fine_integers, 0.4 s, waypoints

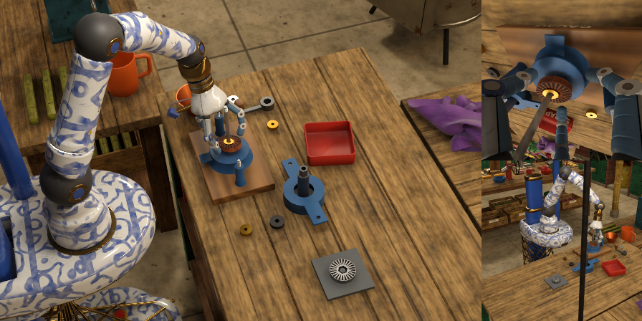R 438 148 881, 18 -29 -94, 50 85 -16, 76, tips 0 -46 147, 40 23 147, -39 23 146. Base. Camera 179 -1192 2295, 15 66 -74, 96 -27 -5
43794,14793,88107,7249,27817,-3428,7556,0,-4609,14656,3964,2271,14677,-3933,2301,14644,0,0,0

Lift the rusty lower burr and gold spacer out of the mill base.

43851,14938,87517,7224,27927,-3587,7605,0,-4625,14657,4025,2331,14675,-3955,2324,14647,-4,-9,-4
